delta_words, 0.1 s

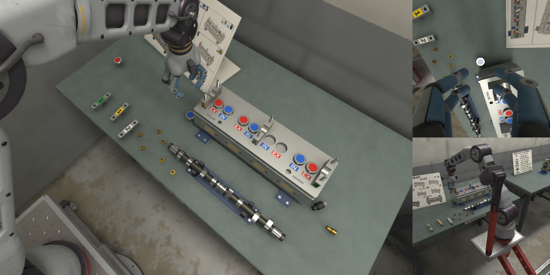R -69 568 441, 0 100 0, 81 0 58, 44, tips 18 -30 147, 18 30 146, -18 30 146, -18 -30 146. Base. Camera 1639, -1 91 42, 100 1 0

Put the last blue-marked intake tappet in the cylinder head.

R left 11 down 55 away 4 ccw 11 open 1t500500500i500500500m500500501r500500501
